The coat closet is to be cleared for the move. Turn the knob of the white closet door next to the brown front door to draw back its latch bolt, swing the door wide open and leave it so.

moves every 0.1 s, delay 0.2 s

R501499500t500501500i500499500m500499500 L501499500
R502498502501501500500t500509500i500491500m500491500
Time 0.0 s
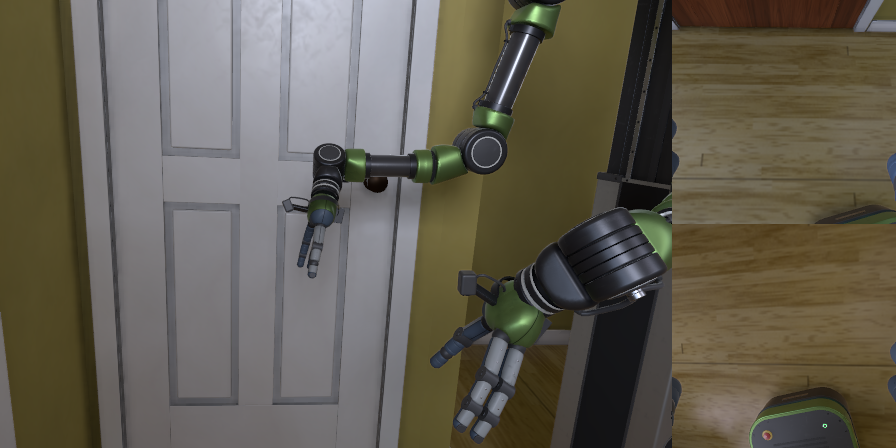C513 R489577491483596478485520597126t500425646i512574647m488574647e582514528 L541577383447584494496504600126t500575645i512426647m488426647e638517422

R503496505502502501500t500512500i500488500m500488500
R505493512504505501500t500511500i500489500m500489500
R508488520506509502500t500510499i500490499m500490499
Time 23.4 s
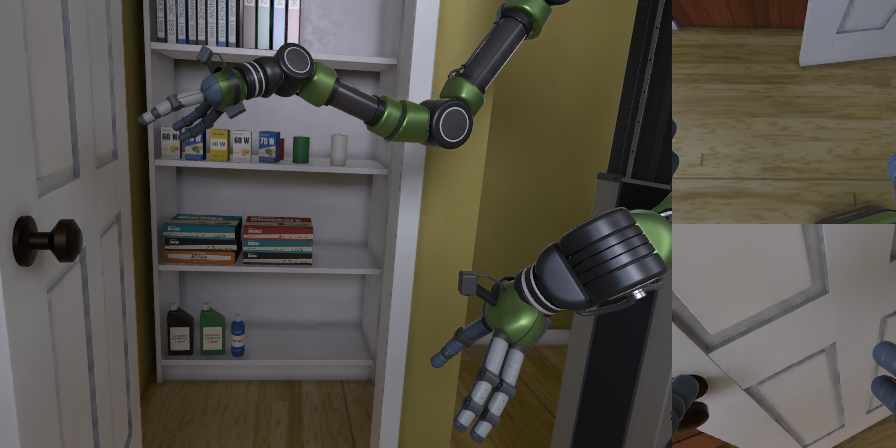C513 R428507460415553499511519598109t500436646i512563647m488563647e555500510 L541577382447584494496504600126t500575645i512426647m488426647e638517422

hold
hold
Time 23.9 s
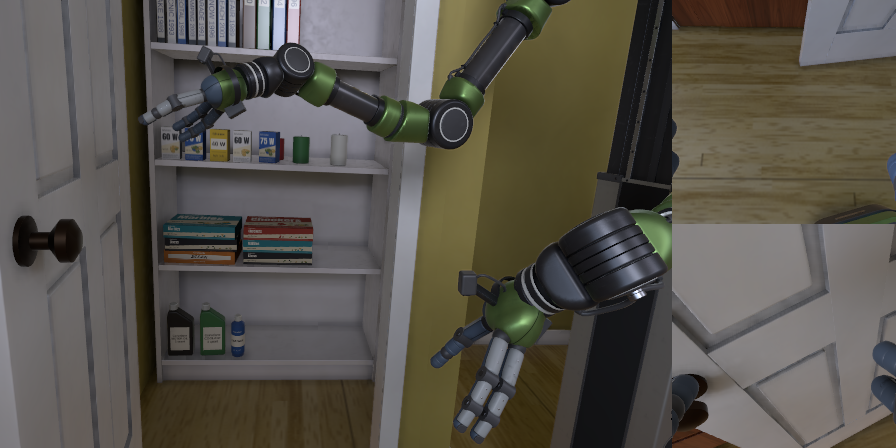C513 R428507460415553499511519598109t500436646i512563647m488563647e555500510 L541577382447584494496504600126t500575645i512426647m488426647e638517422

hold
hold
hold
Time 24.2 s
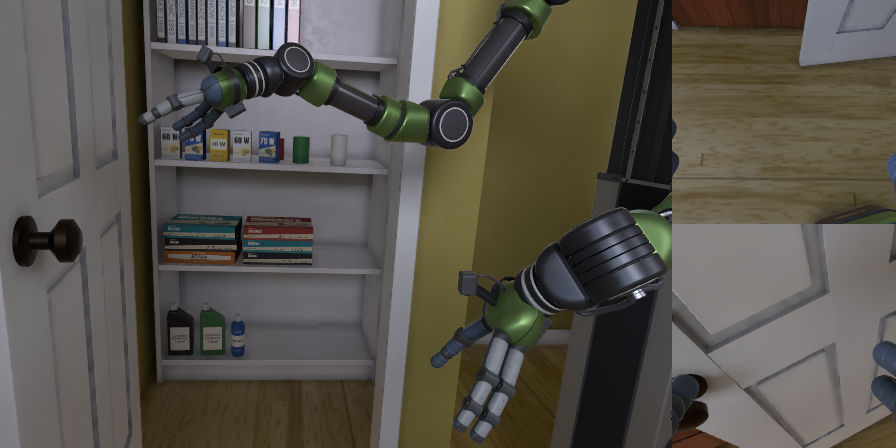C513 R428506460415553499510519598109t500436646i512563647m488563647e555500510 L541577382447584494496504600126t500575645i512426647m488426647e638517422

hold
hold
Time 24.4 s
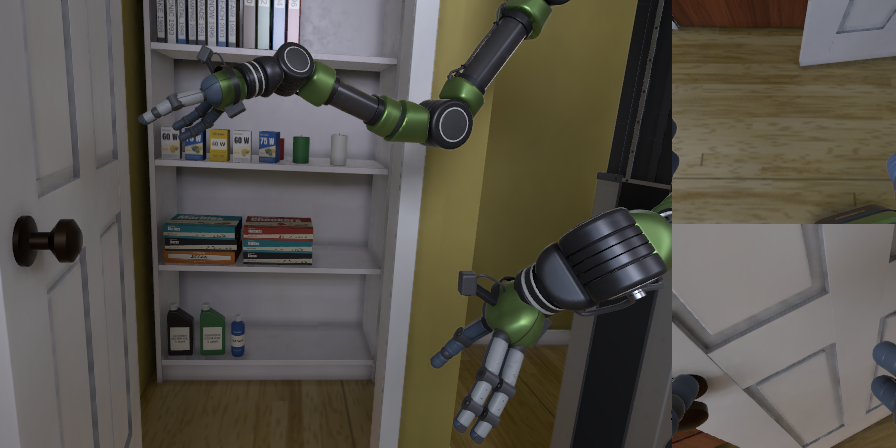C513 R428506460415553499510519598109t500436646i512563647m488563647e555500510 L541577382447584494496504600126t500575645i512426647m488426647e638517422

hold
hold
hold
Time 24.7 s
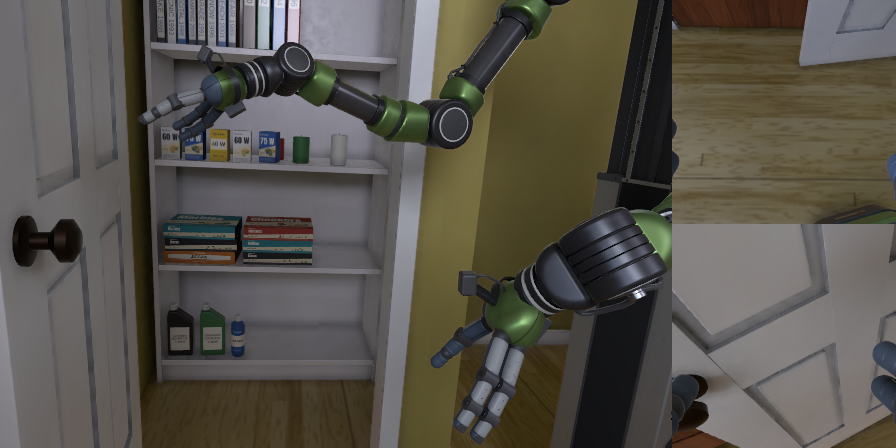C513 R428506460415553499510519598109t500436646i512563647m488563647e555500510 L541577382447584494496504600126t500575645i512426647m488426647e638517422

hold
hold
hold
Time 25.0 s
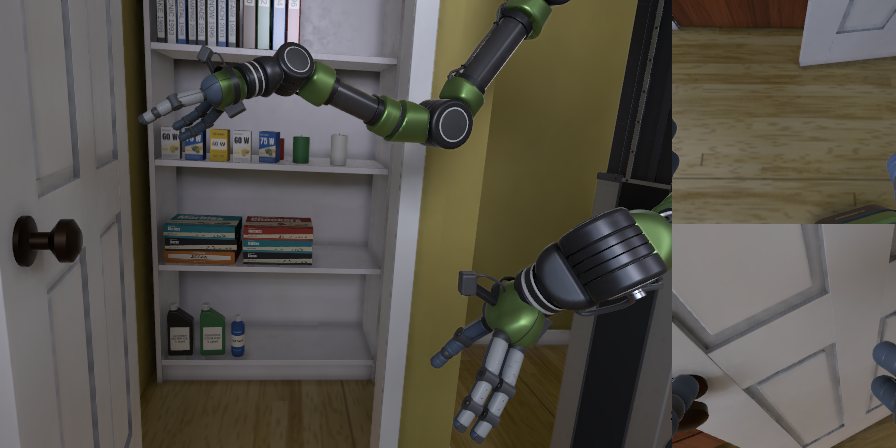C513 R428506460415553499510519598109t500436646i512563647m488563647e555500510 L541577382447584494496504600126t500575645i512426647m488426647e638517422

hold
hold
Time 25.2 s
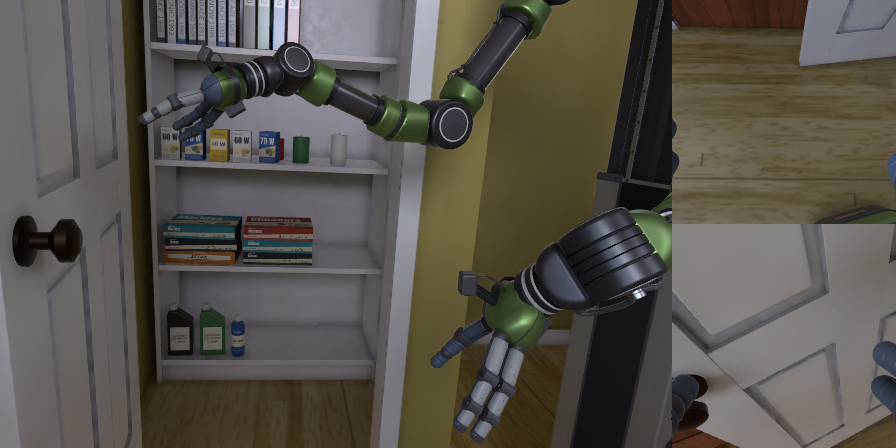C513 R428506460415553499510519598109t500436646i512563647m488563647e555500510 L541577382447584494496504600126t500575645i512426647m488426647e638517422

hold
hold
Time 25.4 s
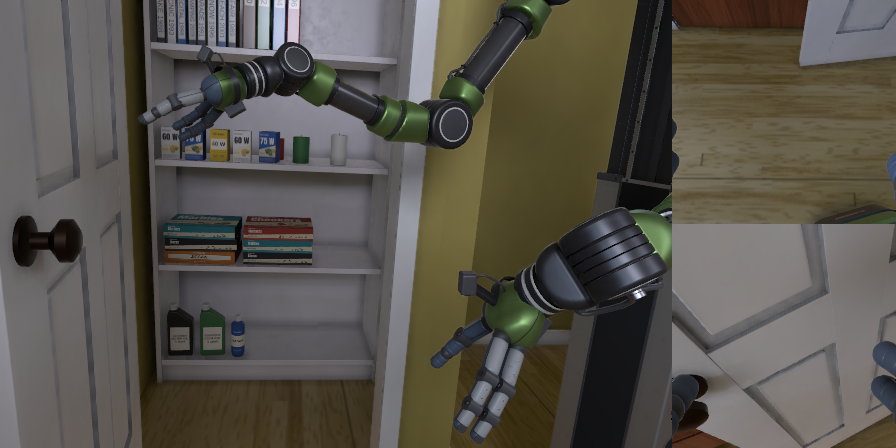C513 R428506460415553499510519598109t500436646i512563647m488563647e555500510 L541577382447584494496504600126t500575645i512426647m488426647e638517422

done
